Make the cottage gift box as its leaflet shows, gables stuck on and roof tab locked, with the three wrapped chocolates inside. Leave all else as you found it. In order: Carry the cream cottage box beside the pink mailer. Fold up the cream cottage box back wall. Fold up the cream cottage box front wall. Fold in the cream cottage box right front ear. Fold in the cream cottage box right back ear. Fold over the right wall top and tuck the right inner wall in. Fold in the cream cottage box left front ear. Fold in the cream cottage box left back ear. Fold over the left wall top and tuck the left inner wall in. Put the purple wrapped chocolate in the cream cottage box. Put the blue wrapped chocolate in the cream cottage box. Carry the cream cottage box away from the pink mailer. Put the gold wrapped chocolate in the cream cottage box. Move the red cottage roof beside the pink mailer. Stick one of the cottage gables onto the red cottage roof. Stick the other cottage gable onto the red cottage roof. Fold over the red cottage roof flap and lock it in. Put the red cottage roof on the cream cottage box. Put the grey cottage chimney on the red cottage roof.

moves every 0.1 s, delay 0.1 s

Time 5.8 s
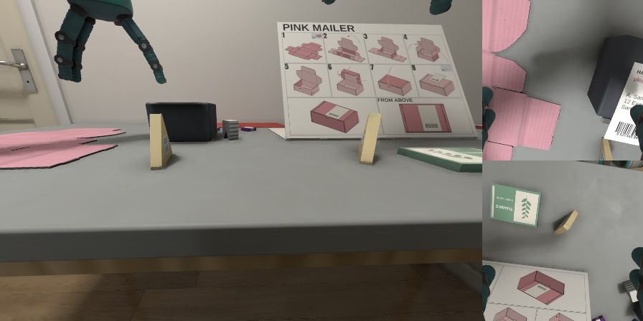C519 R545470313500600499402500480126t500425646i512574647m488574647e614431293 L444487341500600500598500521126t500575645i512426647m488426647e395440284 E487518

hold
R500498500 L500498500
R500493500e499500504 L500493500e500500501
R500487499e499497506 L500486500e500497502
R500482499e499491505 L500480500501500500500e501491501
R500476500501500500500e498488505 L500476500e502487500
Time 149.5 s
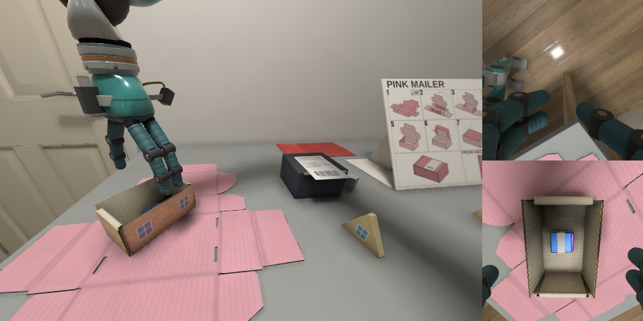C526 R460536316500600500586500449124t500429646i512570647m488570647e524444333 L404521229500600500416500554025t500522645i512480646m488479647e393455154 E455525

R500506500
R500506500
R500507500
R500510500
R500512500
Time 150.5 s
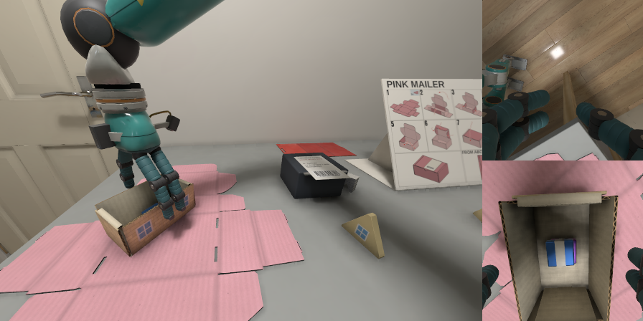C526 R460549316500600500585500447124t500429646i512570647m488570647e521450334 L404521229500600500416500554025t500522645i512480646m488479647e393455154 E455525

R500503500
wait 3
Rt500505500i500496500m500496500
Rt500513500i500488500m500488500
Ri500488500
Rt500508500i500489500m500489500
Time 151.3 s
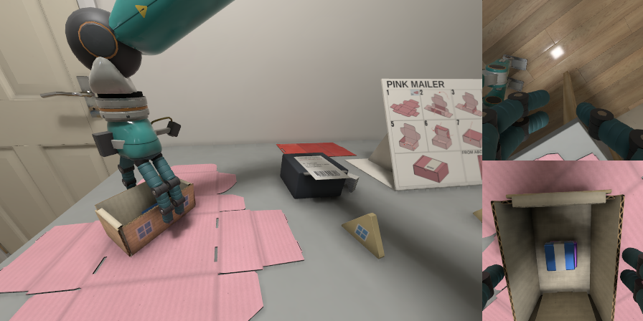C526 R460550316500600500585500447107t500437646i512562647m488562647e521452334 L404521229500600500416500554025t500522645i512480646m488479647e393455154 E455525

Rt500505500i500489500m500489500
Rt500504500i500489500m500489500
Rt500506500i500489500m500489500
Rt500507500i500490500m500490500
Rt500500501i500499500m500499500
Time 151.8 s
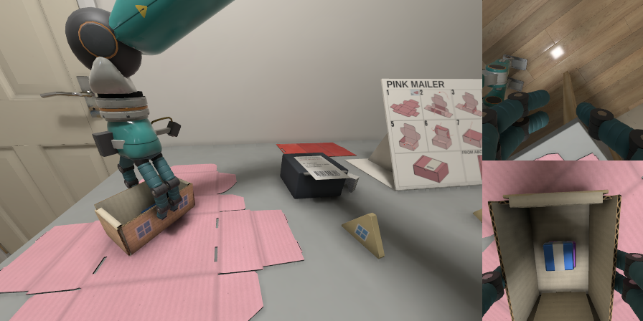C526 R460550316500600500585500447086t500445646i512548647m488548647e521452334 L404521229500600500416500554025t500522645i512480646m488479647e393455154 E455525

Rt500506501i500496500m500496500
Rt500513501i500492500m500492500
Rt500514500i500491500
Rt500516499i500485499m500485499
Rt500514498i500485498m500485498
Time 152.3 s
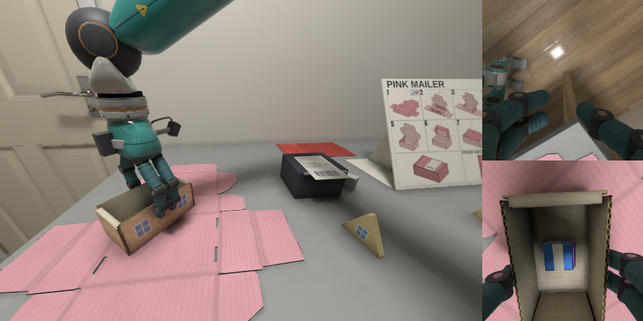C526 R460550316500600500585500447073t500453647i512543647m488543647e521452334 L404521229500600500416500554025t500522645i512480646m488479647e393455154 E455525

Rt500513498i500485498m500486498
Rt500515498m500486498
Rt500516498
R500499500t500515499i500488499m500488499
R500492500t500514499m500489499
R500483500t500513499i500489499
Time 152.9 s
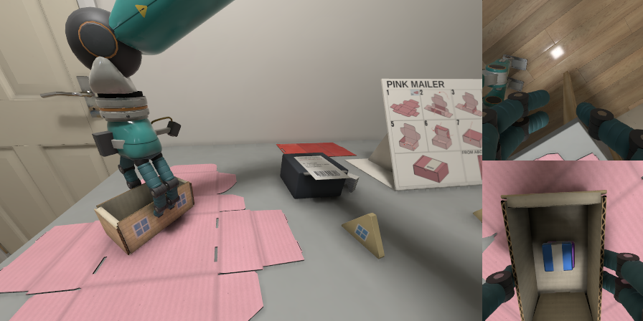C526 R460550316500600500585500447069t500453646i512539647m488539647e521452334 L404521229500600500416500554025t500522645i512480646m488479647e393455154 E455525

R500476500e505483498
R502471500500501500500
R507469502500502499500
R512469504500503499500t500512499m500490499
R521471506500505500500
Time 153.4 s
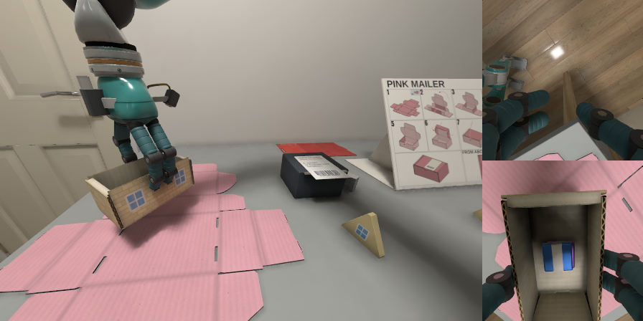C526 R462535317500600500583500445069t500453646i512539647m488539647e525443333 L404521229500600500416500554025t500522645i512480646m488479647e393455154 E455525

R529472508500507500500
R535474510500509500500t500513499i500490499
R538476511499510500500
R540476511499510500500
R541475511500510499500e547489497
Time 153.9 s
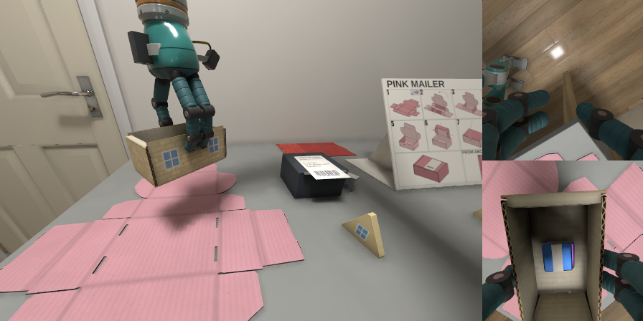C526 R479520322499600499574500433069t500453645i512539647m488539647e545435335 L404521229500600500416500554025t500522645i512480646m488479647e393455154 E455525

R541475512500510499500e546490494
R540475512500510499500
R540477511500510499500
R538477510500509500500
R523486506500506500500
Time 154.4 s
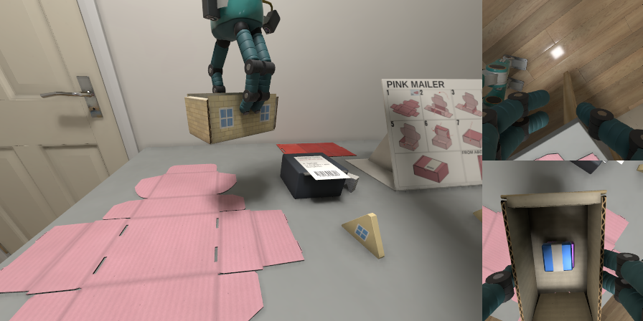C526 R502507327500600500560500420069t500453645i512539647m488539647e572432332 L404521229500600500416500554025t500522645i512480646m488479647e393455154 E455525

R507495502
hold
hold
hold
B499498497
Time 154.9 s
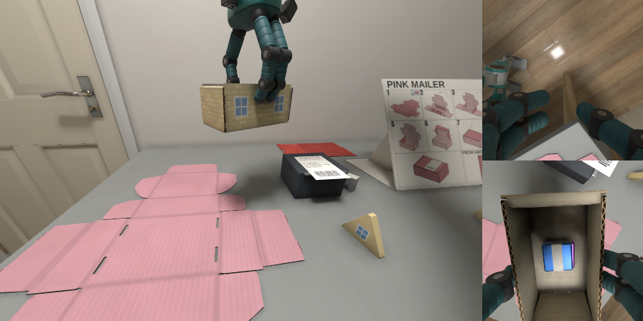C526 R506505328500600500557500418069t500453645i512539647m488539647e579433330 L404521229500600500416500554025t500522645i512480646m488479647e394455154 E455525

B498493492
B497488486
R502501502 B495484481
B494480476
B493476471
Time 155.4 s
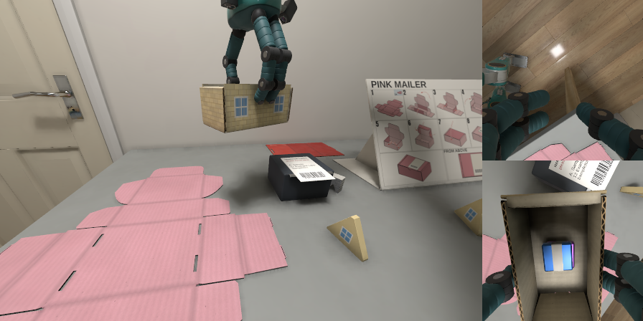C526 R506505329500600500557500418069t500453645i512539647m488539647e577433330 L404521229500600500416500554025t500522645i512480646m488479647e393455152 E455525

B492472466
B491470463
B490467460
B489465458
B488464456
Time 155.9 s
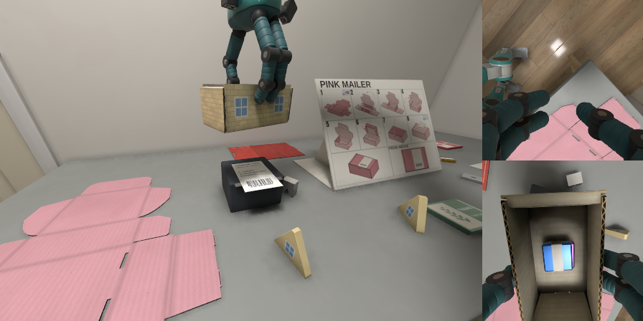C526 R506505329500600500557500418069t500453645i512539647m488539647e576433330 L404521229500600500416500554025t500522645i512480646m488479647e393455151 E455525

B488464456
B488464456
B489464456
B489465457
B490467460
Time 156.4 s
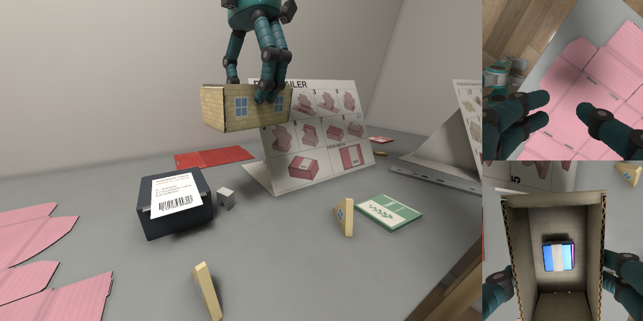C526 R506505329500600500557500418069t500453645i512539647m488539647e575433330 L404521229500600500416500554025t500522645i512480646m488479647e393455151 E455525

B490470463
B491473466
B493476470
B494479475
B495483480
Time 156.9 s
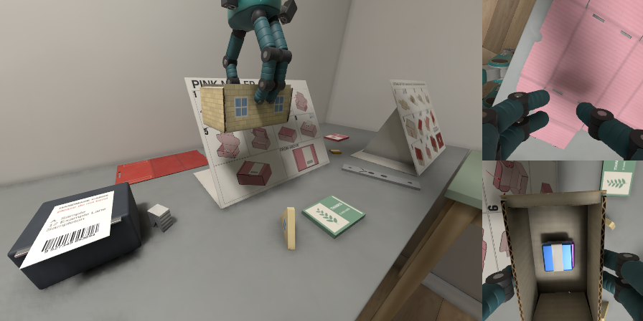C526 R506505329499600500557500418069t500453645i512539647m488539647e577433330 L404521229500600500416500554025t500522645i512480646m488479647e393455152 E455525

B497488485
B498493491
hold
hold
hold
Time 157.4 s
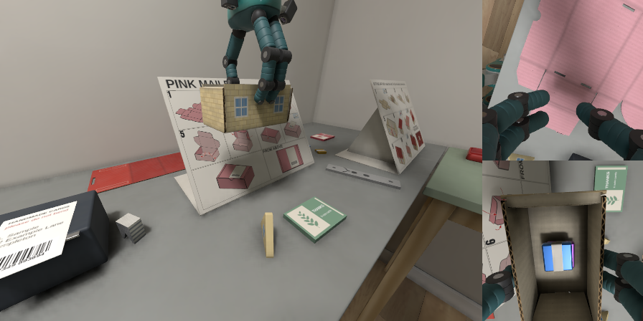C526 R506505329500600500557500418069t500453645i512539647m488539647e579433330 L404521229500600500416500554025t500522645i512480646m488479647e393455154 E455525

hold
hold
hold
E498500
E496500
hold
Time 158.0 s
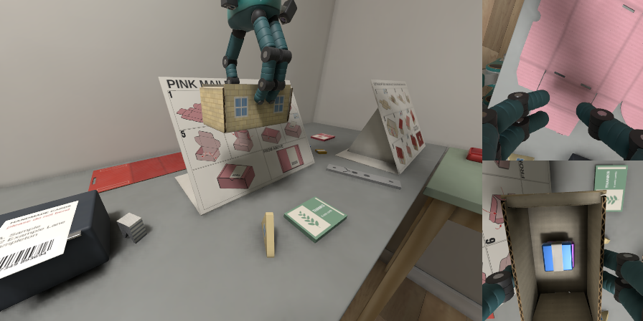C526 R505505329500600500557500418069t500453645i512539647m488539647e579433330 L404521228500600500416500554025t500522645i512480646m488479647e394455154 E455525

hold
hold
hold
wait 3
R519510502
R538519503
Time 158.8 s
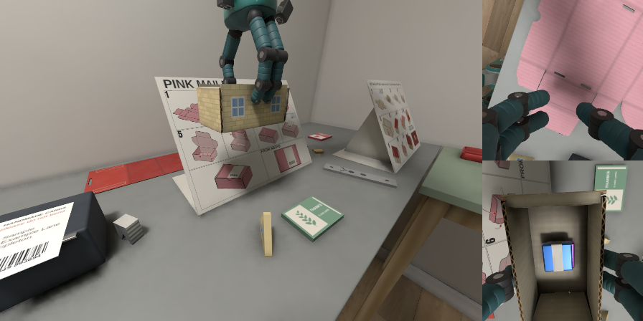C526 R505505329500600500558500419069t500453645i512539647m488539647e578433331 L404521227500600500415500553025t500522645i512480646m488479647e395455153 E454525

R547523504
R547523504
R545523503
R544522503
R544522503
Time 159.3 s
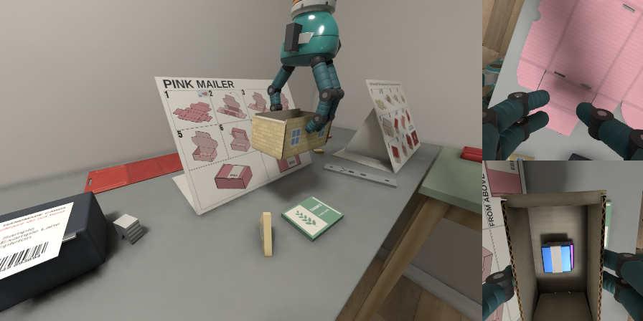C526 R530518330499600500558500419069t500453645i512539647m488539647e601445323 L404521227500600500415500553025t500522645i512480646m488479647e395455153 E454525

R545523504e537522469
R545523504e534521466
R545522503e530518464
R545522503
R545523504e520501465
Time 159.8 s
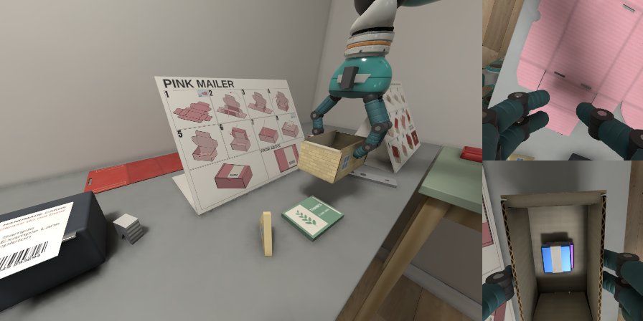C526 R554530332499600499558500419069t500453645i512539647m488539647e620456305 L404521227500600500415500553025t500522645i512480646m488479647e395455153 E454525

R545524503e513487469
R542520503e507481476
R526511502e503487487
R508504501
hold
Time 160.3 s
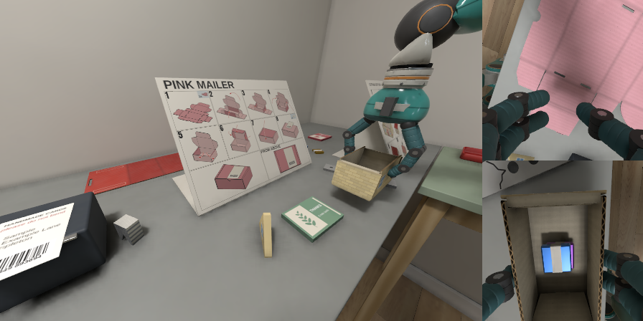C526 R574540333499600500558500419069t500453645i512539647m488539647e627452290 L404521227500600500415500553025t500522645i512480646m488479647e395455153 E454525

hold
hold
R500499500
R500504500500499499500
R499513500e493492510
R499518501e491490514
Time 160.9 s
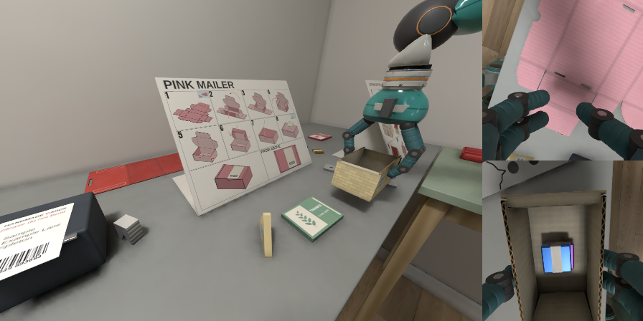C526 R574541333500600500559500419069t500453645i512539647m488539647e627451291 L404521227500600500415500553025t500522645i512480646m488479647e395455153 E454525

R499518500
R499515500501500500500
R500512500
R500508500e495496507
R500507500e495494507
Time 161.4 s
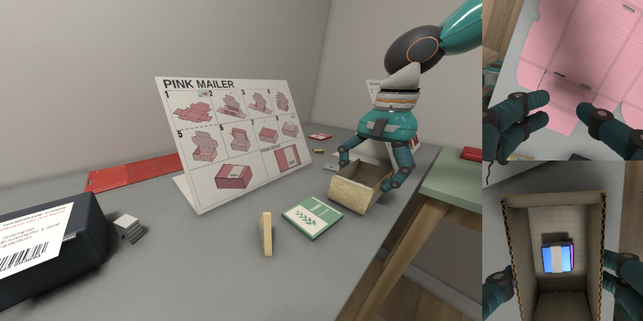C526 R573549333501600500559500419069t500453645i512539647m488539647e623448298 L404521227500600500415500553025t500522645i512480646m488479647e394455153 E454525

R500505500e496496505
hold
Rt500511500
hold
hold
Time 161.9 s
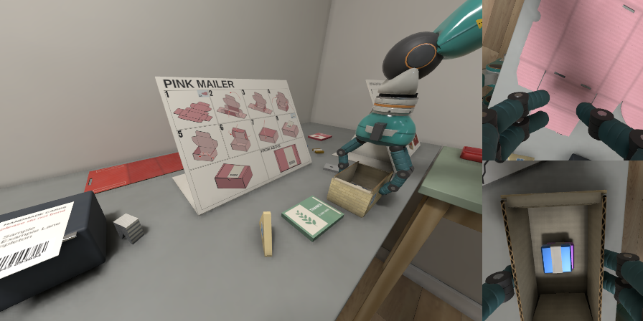C526 R573551333501600500559500419070t500453645i512540647m488540647e622446300 L404521227500600500415500553025t500522645i512480646m488479647e394455153 E454525

R500501501t500506500i500495500m500495500
R500500501t500501500i500500501m500500501
Rt500499500i500502500m500502500
R500500500t500497500i500502500m500502500
R500499500t500496500i500503500m500503500
R500497500t500492500i500510500m500510500
Ri500512500m500512500
Rt500497500
hold
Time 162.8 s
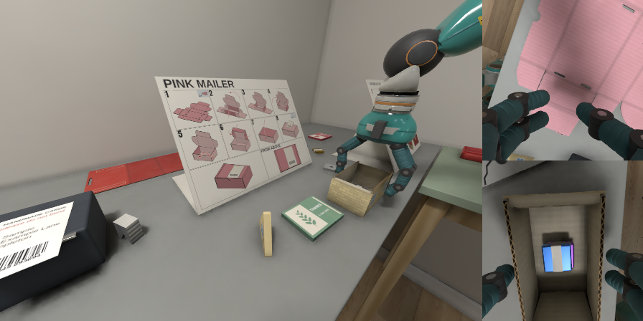C526 R573550333500600500559500419090t500444646i512551647m488551647e622446299 L404521227500600500415500553025t500522645i512480646m488479647e394455153 E454525

hold
R500492500t500509500i500497500m500497500
R500483500t500515500i500489500m500489500
R501478503500503500500t500512500
R501477509500508501500i500489500m500489500
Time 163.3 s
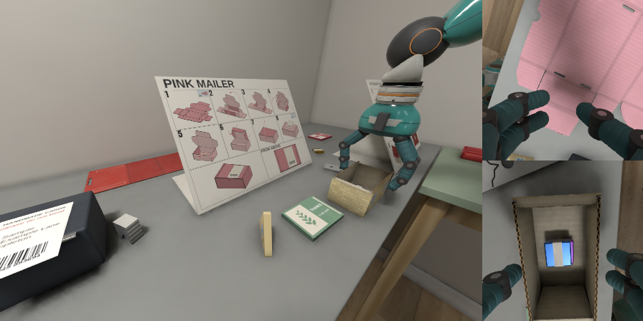C526 R573545333500600500559500419075t500455646i512547647m488547647e623446296 L404521227500600500415500553025t500522645i512480646m488479647e394455153 E454525

R502483520500516501500i500490500m500491500
R503491530499525500500t500502500i500495500m500495500e496504512
R504499539499532500500t500503500i500496500m500496500e491505522
R505505546500537500500t500501500i500499500m500500499e486503527
R505507549500540500500t500504499i500495499m500496499
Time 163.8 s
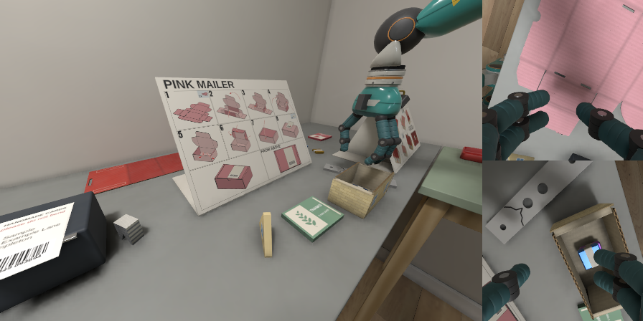C526 R575540348500600500519500402060t500460646i512537647m488538647e622447299 L404521227500600500415500553025t500522645i512480646m488479647e395455153 E454525

R505508549500541500500t500503500i500499500m500499500
R505508549501541500500t500504500i500497499m500497500
R506508550501541500500t500501500i500501500m500500501
R506508550500541500500
R505508549500541500500t500499500m500501500
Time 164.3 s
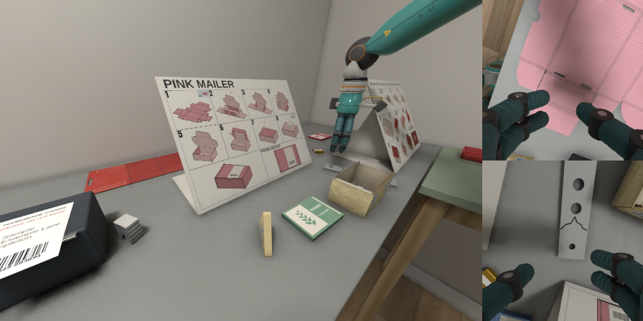C526 R579544375500600500444500417054t500464645i512535646m488535647e610448316 L404521227500600500415500553025t500522645i512480646m488479647e394455153 E454525

R506508550501541500500
R506507549501540500500
R505507545501537500500e460518529
R505506541500533499500
R504503532501525499500
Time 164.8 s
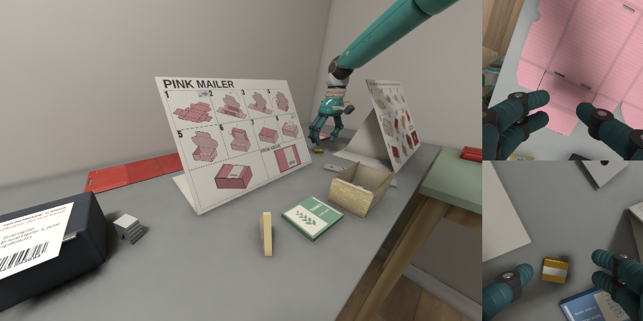C526 R582548401500600499403500477056t500463645i512536647m488536647e590455333 L404521227500600500415500553025t500522645i512480646m488479647e394455153 E454525

R503503516501513500500
hold
hold
hold
R500510499
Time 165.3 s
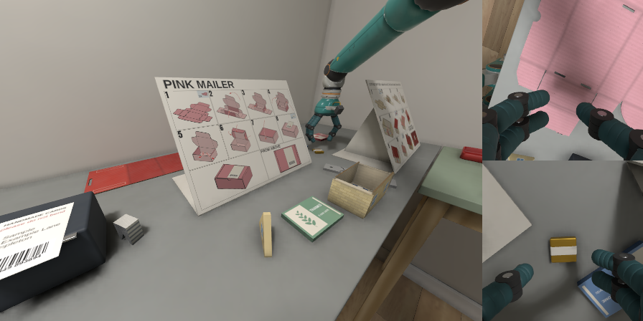C526 R583549407500600500400500494056t500463645i512536647m488536647e582462338 L404521227500600500415500553025t500522645i512480646m488479647e394455153 E454525

R500520498
R500523499
R501521500
R501516500
R500511500
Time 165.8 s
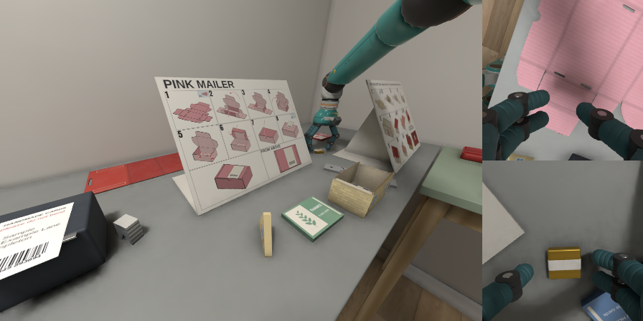C526 R583559406500600500400500494056t500463645i512536647m488536647e580468339 L404521227500600500415500553025t500522645i512480646m488479647e395455153 E454525

R500506500501501500500
hold
hold
hold
R500501500t500504500i500496500m500496500
R500499500t500512500i500488500m500488500
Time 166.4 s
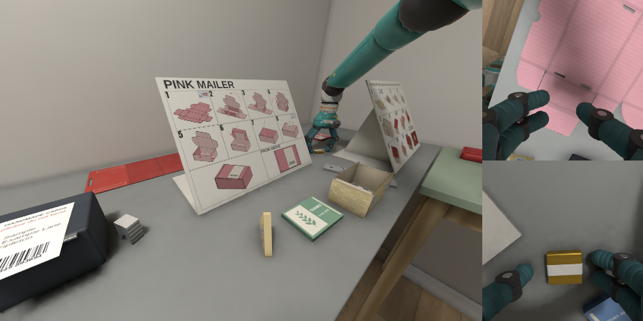C526 R583561407500600501400500495056t500463645i512535646m488536647e580469339 L404521227500600500415500553025t500522645i512480646m488479647e395455153 E454525

Rm500488500
Rt500512500i500488500m500488500
Rt500512500i500488500m500488500
Rt500502500i500499500m500498500
Rt500505498i500498499m500497499
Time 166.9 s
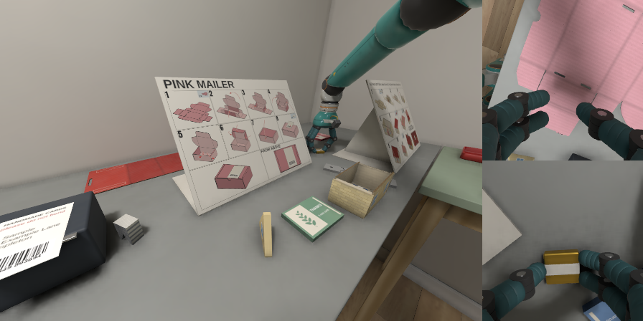C526 R583560407500600501400500495030t500476647i512523647m488523648e580469339 L404521227500600500415500553025t500522645i512480646m488479647e395455153 E454525

Rt500508496i500495497m500495497
hold
Rt500510497i500492498m500492498
hold
Rt500509498
hold
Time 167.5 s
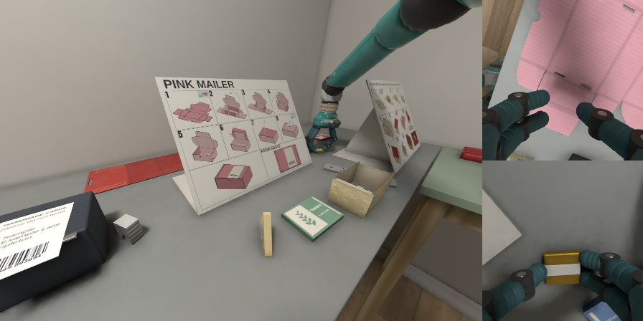C526 R583560407500600501400500495030t500476645i512523646m488523647e580469339 L404521227500600500415500553025t500522645i512480646m488479647e395455153 E454525

hold
hold
hold
R500491500
R500481500
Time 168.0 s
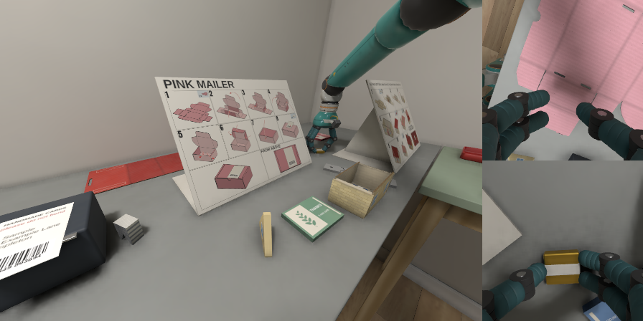C526 R583560407500600501400500495030t500476645i512523646m488523647e580469339 L404521227500600500415500553025t500522645i512480646m488479647e395455153 E454525

R500473498500499500500
R499471494
R498473486500497500500
R498477476499494500500
R497483465499492500500
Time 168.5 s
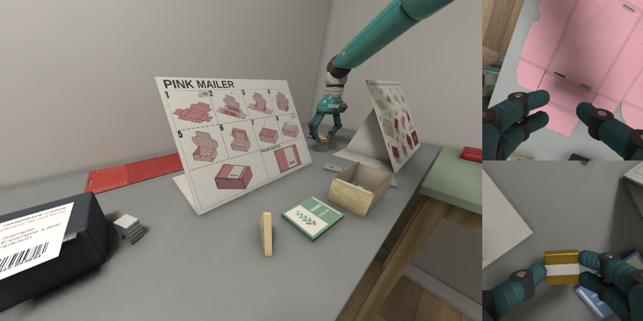C526 R582546402500600501400500491030t500476645i512523646m488523647e587457335 L404521227500600500415500553025t500522645i512480646m488479647e395455153 E454525

R495489456500490500500
R494493451500489500500
R493494450499489500500
R493495449499489500500
R493494449499488500500e531501467
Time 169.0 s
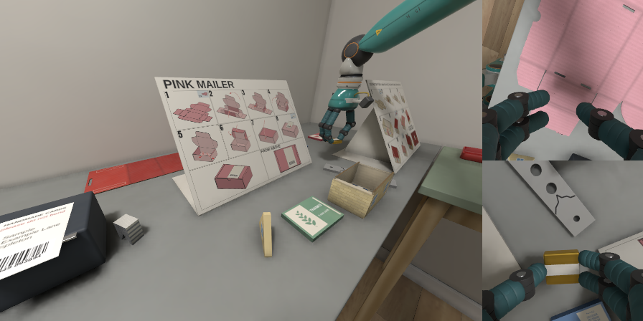C526 R579540378500600501404501472030t500476645i512523646m488523647e607449319 L404521227500600500415500553025t500522645i512480646m488479647e394455153 E454525

R494494448499488500500
R494495448499488500500
R494495449499488500500
R493495449499489500500e518501470
R494495449499489500500e516502469
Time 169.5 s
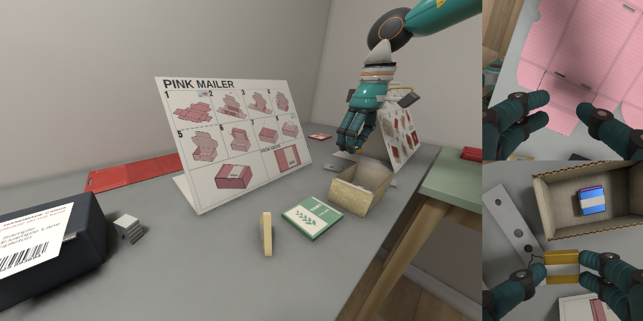C526 R575537350500600501413501451030t500476645i512523646m488523647e621449302 L404521227500600500415500553025t500522645i512480646m488479647e395455153 E454525

R495495453499489500500e513501472
R497497471499493500500
R498498490
hold
hold
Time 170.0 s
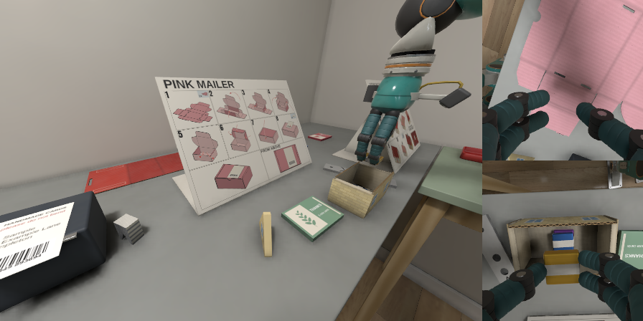C526 R573535333500600501419501441030t500476645i512523646m488523647e627449290 L404521227500600500415500553025t500522645i512480646m488479647e395455153 E454525

R501511501
R502522500
R501527500
R500527500
R500524501e490495517
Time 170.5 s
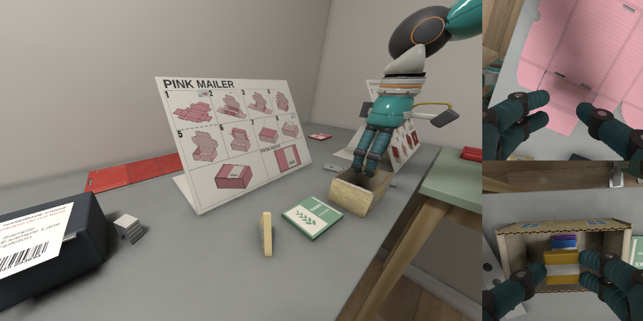C526 R573544333500600500419500441030t500476645i512523646m488523647e625448294 L404521227500600500415500553025t500522645i512480646m488479647e394455153 E454525

R500519500
R500515500
R500511500
hold
R500501500
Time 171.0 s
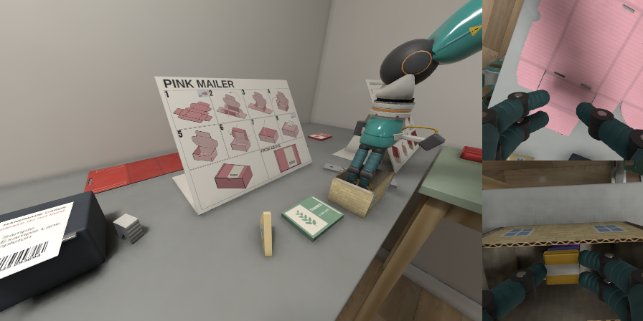C526 R573553333500600500419500441030t500476645i512523646m488523647e621447301 L404521227500600500415500553025t500522645i512480646m488479647e394455153 E454525

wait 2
Rt500505499i500497499m500496499
Rt500499500i500499500m500499500
Rt500499500i500502500m500502500
Rt500498500i500503500m500503500
Rt500498500i500503500m500504500
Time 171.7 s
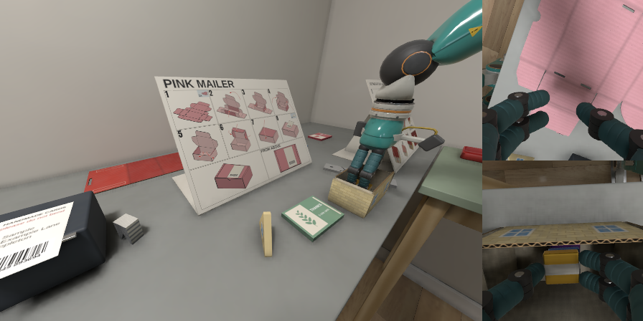C526 R573553334500600500419500441033t500474646i512524647m488524647e621447301 L404521227500600500415500553025t500522645i512480646m488479647e394455153 E454525

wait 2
Ri500501500
hold
R500498500
hold
R500499500
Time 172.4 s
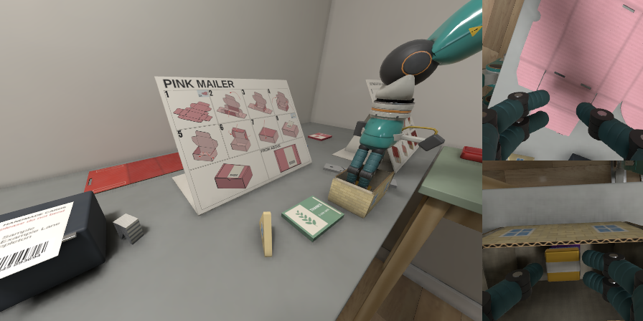C526 R573553334500600500419500441038t500472646i512527647m488527647e621447301 L404521227500600500415500553025t500522645i512480646m488479647e394455153 E454525

hold
hold
R500490500t500495500i500505500m500505500 L506503520500516500500t500509500i500491500m500491500
R500481500 L512507540500531500500t500517500i500483500m500483500
R496475500 L514508548500536500500t500524500i500476500m500476500
R491473501499498501500i500502500 L514507547500537500500t500526500i500473500m500474500
